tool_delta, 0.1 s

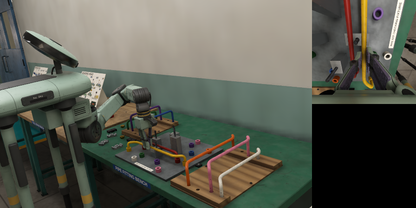R -116 590 1416, 0 100 0, -78 0 -63, 11. Base. Camera 652, -4 27 96, 99 13 0

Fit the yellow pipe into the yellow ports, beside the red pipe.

R500500500500500500515 B500500500
